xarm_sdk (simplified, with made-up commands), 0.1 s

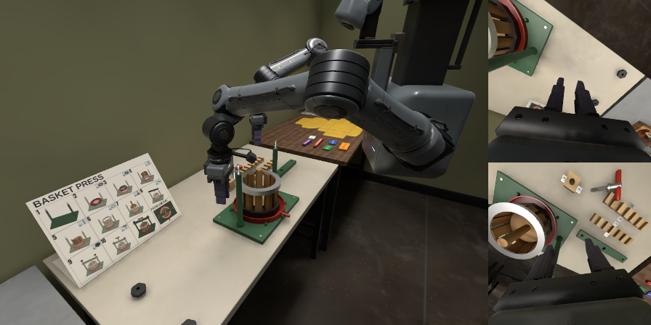R 528 -136 269, 0 0 -100, 36 -93 0, 58. L 540 311 252, 0 0 -100, 0 100 0, 24. Base. Camera 320 890 664, 23 -87 -44, -97 -24 -2
right.set_servo_cartesian([527.6, -136.5, 269.1, -179.9, 0.1, 21.2])
right.set_gripper_position(527)
left.set_servo_cartesian([539.6, 310.7, 252.1, -179.9, 0.1, -179.9])
left.set_gripper_position(214)
base.move(0.0, 0.0, 0.0)

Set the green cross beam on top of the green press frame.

right.set_servo_cartesian([520.5, -186.0, 268.1, -179.9, 0.1, 28.8])
left.set_servo_cartesian([539.8, 310.2, 251.7, -179.9, 0.1, -179.9])
